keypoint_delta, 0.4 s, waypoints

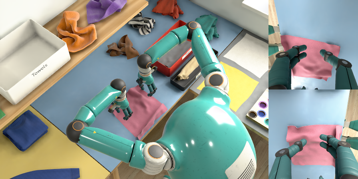R 7 1530 1056, 3 100 -3, 75 -5 -66, 35, tips 0 -27 146, 12 26 147, -12 26 147. L -119 1529 916, 2 100 -2, -76 2 65, 36, tips 0 27 145, 12 -26 146, -12 -26 146. Base. Camera 1614, -3 82 57, 100 4 0

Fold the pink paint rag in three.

R497563514493499506497502498t500500500i500500500m500500500 L494564525504499506490501504t500499500i500500500m500500500 B500500500
